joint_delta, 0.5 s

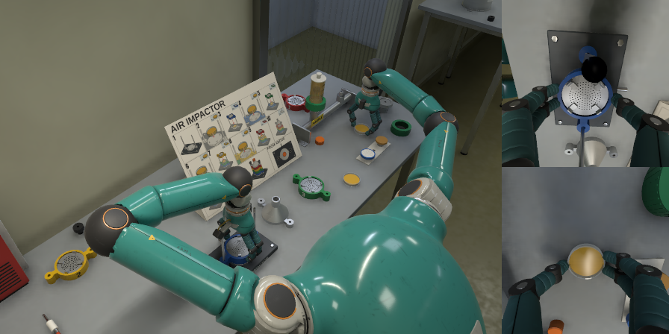R joints 72 87 -32 66 -93 98 -13, 525 -570 18, 0 1 -100, -98 -18 0, 48, tips 0 -33 145, 12 33 147, -12 32 146. L joints 137 68 -92 135 -72 75 102, 349 113 52, 0 -1 -100, 98 18 0, 73, tips 0 46 146, 12 -44 147, -12 -44 147. Torso joints 367. Base. Camera -206 503 957, 58 -45 -68, -61 -79 0

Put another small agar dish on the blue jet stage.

R526517508533510539530485t500508498i500492499m500493499 L499499499501499499500508t500504500i500496500m500496500 B500500500
